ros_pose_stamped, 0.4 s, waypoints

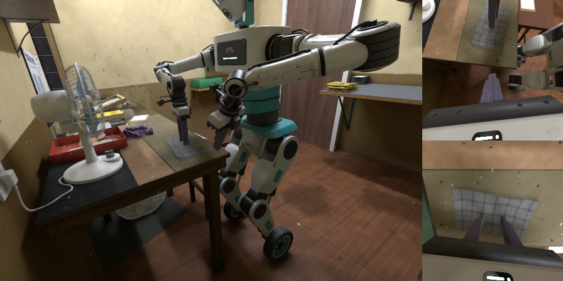R 373 -73 784, 0 0 -100, -13 -99 0, 46. L 350 182 837, -1 -47 -88, -96 -24 14, 0. Base. Camera 707 748 1134, -47 -80 -38, -85 53 -6
right_pose: {position: {x: 0.3728, y: -0.0735, z: 0.7835}, orientation: {x: 0.998, y: -0.064, z: -0.002, w: 0.001}}
right_gripper: {position: 0.0462}
left_pose: {position: {x: 0.3498, y: 0.1820, z: 0.8369}, orientation: {x: 0.775, y: -0.583, z: 0.142, w: 0.199}}
left_gripper: {position: 0.0000}
base: {forward: 0.0000, left: 0.0000, turn_left: 0.000}

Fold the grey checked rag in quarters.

right_pose: {position: {x: 0.3726, y: -0.0728, z: 0.7667}, orientation: {x: 0.998, y: -0.063, z: -0.001, w: 0.000}}
left_pose: {position: {x: 0.3497, y: 0.1819, z: 0.8370}, orientation: {x: 0.775, y: -0.583, z: 0.142, w: 0.199}}
left_gripper: {position: 0.0034}
base: {forward: -0.0002, left: 0.0000, turn_left: 0.000}
